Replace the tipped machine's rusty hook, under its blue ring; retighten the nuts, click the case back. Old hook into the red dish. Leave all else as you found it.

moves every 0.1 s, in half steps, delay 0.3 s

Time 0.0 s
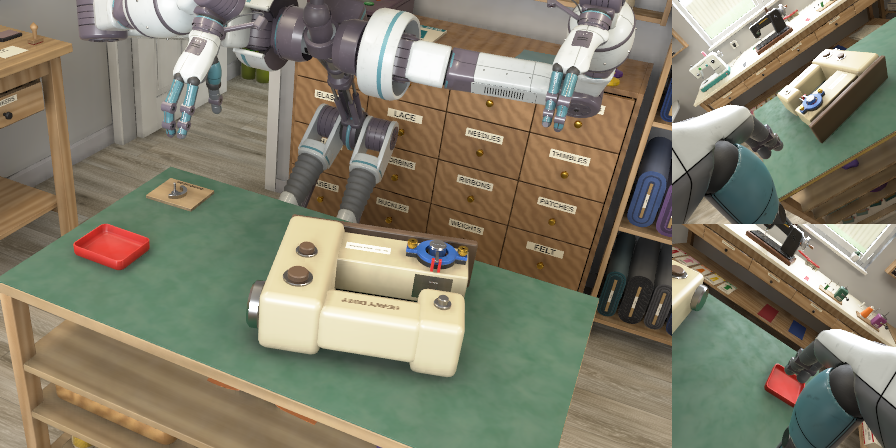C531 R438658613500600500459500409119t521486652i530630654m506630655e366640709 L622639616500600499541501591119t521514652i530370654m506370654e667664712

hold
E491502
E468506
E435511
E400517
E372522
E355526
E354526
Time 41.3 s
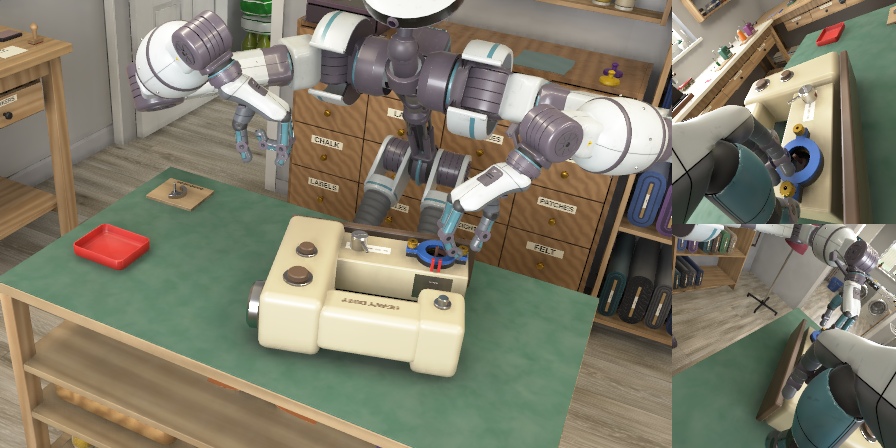C531 R474664586500600500599500485026t521526653i522590654m509554593e404666671 L571682547499600499595501532026t521465653i534419655m509419655e693648611

L497502499503604501500e423490431
L496502497503610501500
L496500497504612498500e400484427
L497502499503614496500e397476433
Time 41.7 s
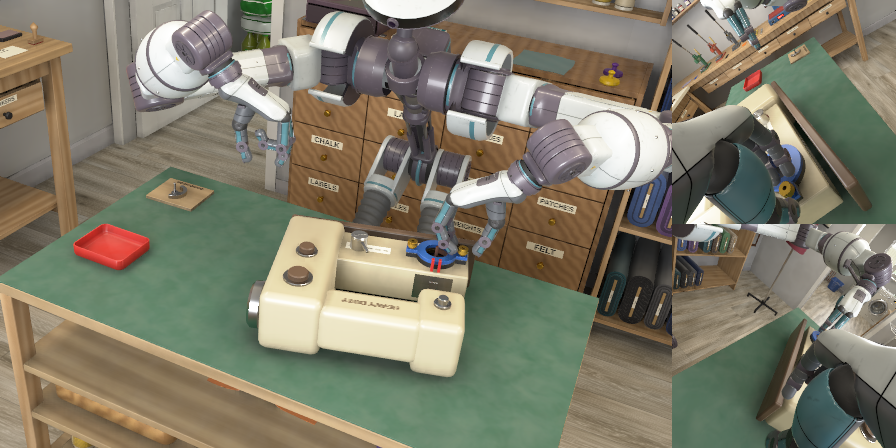C531 R474664586500600500599500485026t521526653i522590654m509554593e404666671 L571682547498600499595502468026t521465653i534419655m509419655e685647602

L496498500503614496500
L496498502501612497500e402478448
L496498502501598497500e419466465
L497498499500576496500e437424487
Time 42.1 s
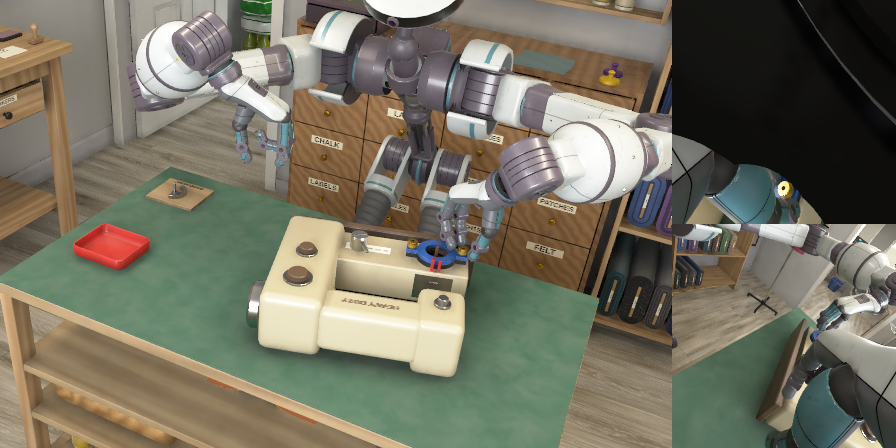C531 R474664586500600500599500485026t521526653i522590654m509554593e404666671 L571682547498600501546502411026t521465653i534419655m509419655e668644589

L498498501500562496500e445396501
L500498500500556496500e449392510
L501498502499554498500e455406514
L500498500499552498500e457422513
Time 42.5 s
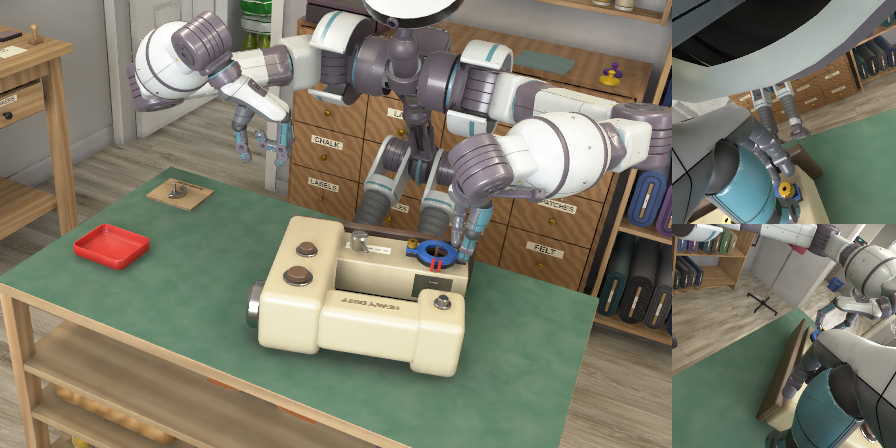C531 R474664586500600500599500485026t521526653i522590654m509554593e404666671 L570682547499600502486502401026t521465653i534419655m509419655e652637583

L500500500499540498500e469448509
L500500500499522498500
L500500500499508498500
hold
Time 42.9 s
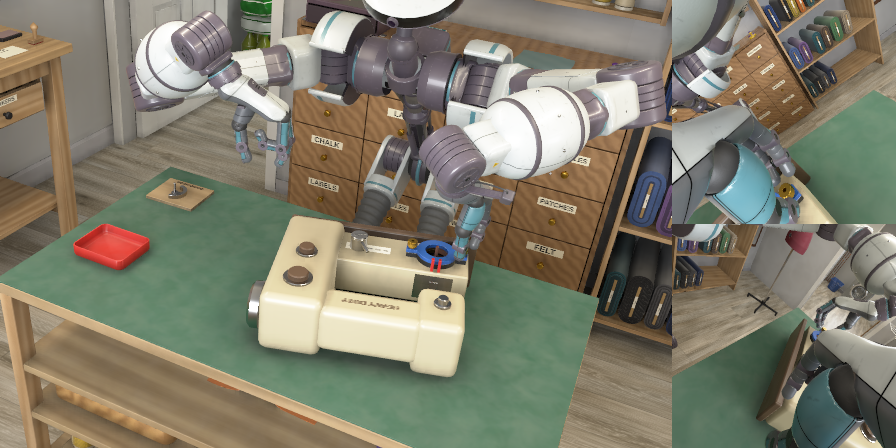C531 R474664586500600500599500485026t521526653i522590654m509554593e404666671 L571682547500600502451502413026t521465653i534419655m509419655e644619585

hold
L500500500500500500500
hold
Lt500497500i500502500m500503500
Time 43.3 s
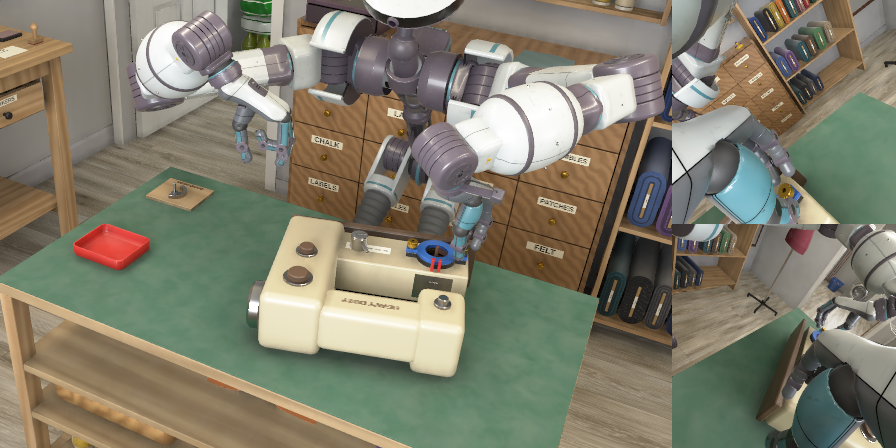C531 R474664586500600500599500485026t521526653i522590654m509554593e404666671 L571682547501600502446502416026t521465653i534419655m509419655e641616585

L500502500t500494500i500505500m500505500
L498504501m500505500
Lt500495500i500505500m500505500
Lt500501500i500505500m500505500
Li500505500m500505500
Li500505500m500505500
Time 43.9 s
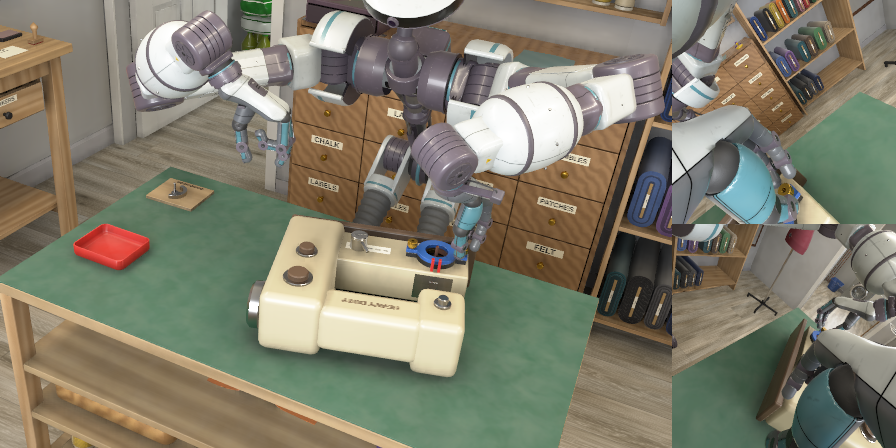C531 R474664586500600500599500485026t521526653i522590654m509554593e404666671 L571682547501600502446502416017t522461653i534423655m509423655e641616585

Li500505500m500505500
Li500505500m500501500
Li500506500m500500499
L499502498500494500500t500495499i499502499m500503498
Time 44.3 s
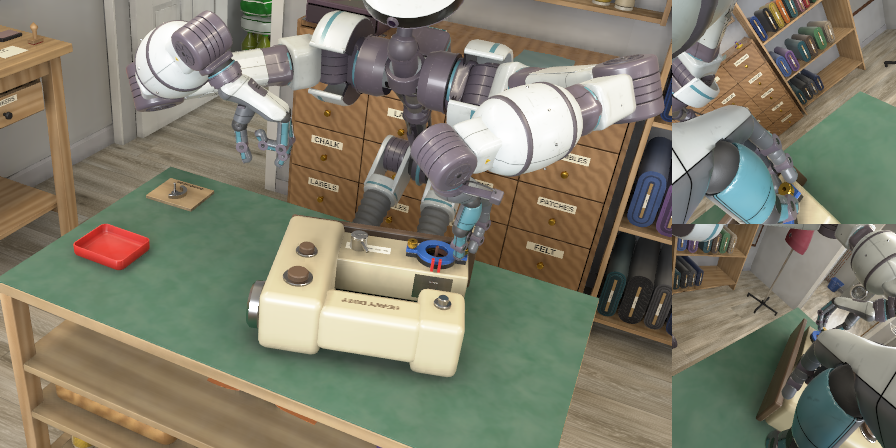C531 R474664586500600500599500485026t521526653i522590654m509554593e404666671 L570683547501600502446502416013t522462653i534429655m509429655e641616585

L499502498500474500500t501489498i499504498m500506498e512520496
L499502498500448500500t501487497i498505497m499508497e530538496
L501502497500418500500t501487496i498507497e550548502
L502500499500398500500t501487496m499508496e570554510
